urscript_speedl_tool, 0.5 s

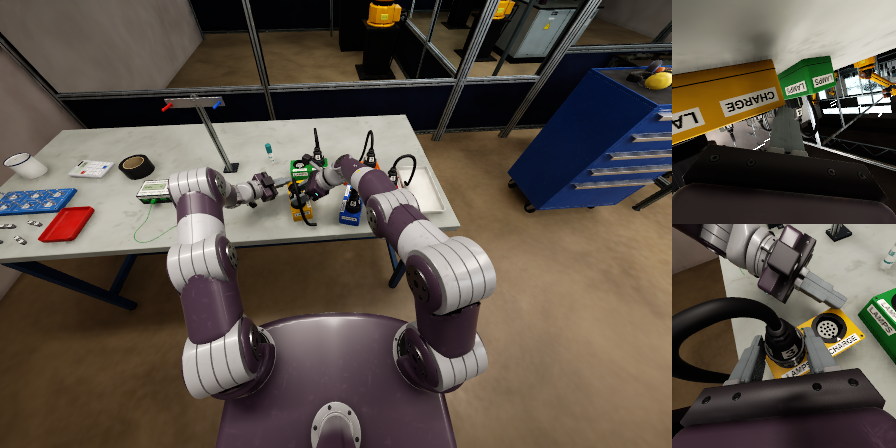R -136 589 548, -76 64 11, 14 -1 99, 54. L -194 617 649, 68 31 67, -51 -45 73, 0. Camera 693, 0 81 58, 100 0 0

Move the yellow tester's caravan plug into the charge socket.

speedl(in_tool([0.038, 0.001, -0.032, -0.04, 0.00, 0.02]), a=5) # right
rq_move(137) # right
speedl(in_tool([0.000, 0.000, 0.000, 0.00, 0.00, 0.00]), a=5) # left
rq_move(255) # left
